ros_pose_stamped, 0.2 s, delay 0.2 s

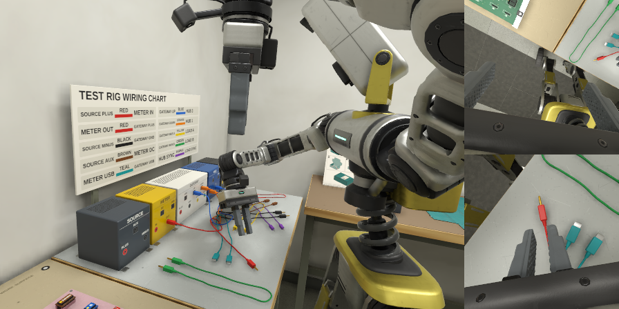R 316 -80 86, -29 42 -86, 83 56 0, 16. L 344 242 423, 0 0 -100, 0 -100 0, 110. Base. Camera 329 635 453, 5 -98 -20, -100 -7 6
right_pose: {position: {x: 0.3155, y: -0.0802, z: 0.0859}, orientation: {x: -0.451, y: -0.853, z: -0.123, w: 0.233}}
right_gripper: {position: 0.0159}
left_pose: {position: {x: 0.3436, y: 0.2416, z: 0.4227}, orientation: {x: -1.000, y: 0.000, z: 0.000, w: 0.000}}
left_gripper: {position: 0.1100}
base: {forward: 0.0000, left: 0.0000, turn_left: 0.000}

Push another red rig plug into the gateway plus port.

right_pose: {position: {x: 0.3134, y: -0.0757, z: 0.0755}, orientation: {x: -0.451, y: -0.853, z: -0.123, w: 0.233}}
right_gripper: {position: 0.0189}
left_pose: {position: {x: 0.3435, y: 0.2416, z: 0.4227}, orientation: {x: -1.000, y: 0.000, z: 0.000, w: 0.000}}
